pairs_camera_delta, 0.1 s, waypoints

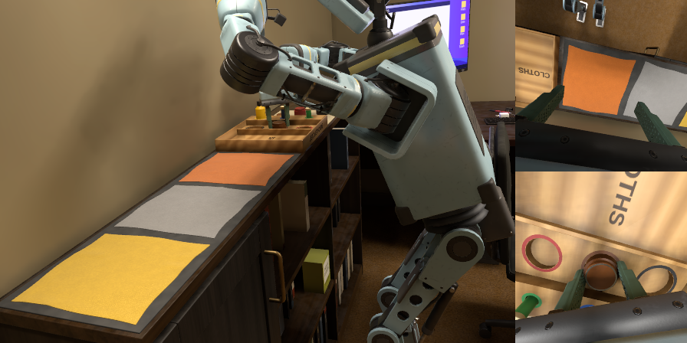R 74 -166 1657, 11 94 33, -98 15 -10, 49. L -13 -249 1234, 10 94 32, -37 34 -87, 110. Base. Camera 429, -10 -94 -33

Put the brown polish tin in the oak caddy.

R: position x=+0 y=+0 z=+0 rotation rx=-0.2 ry=-0.1 rz=+0.3 grip=+10 | L: position x=+0 y=-1 z=-1 rotation rx=+0.2 ry=+0.0 rz=-0.2 | base forward=+0 left=+0 turn_left=+0.0
